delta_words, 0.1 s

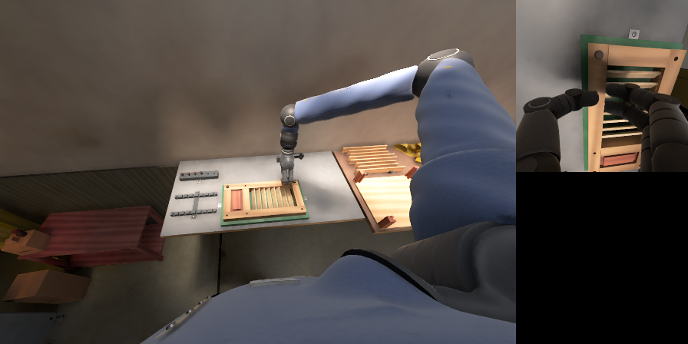R 143 751 567, 2 99 -15, 8 -15 -99, 9, tips 0 -16 157, 15 15 159, -15 15 159. Base. Head -15 50. Camera 844, 0 77 63, 100 0 0

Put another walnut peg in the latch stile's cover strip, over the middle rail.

R left 58 away 11 tipaway 0 open 5t500497502i500502501m500502501
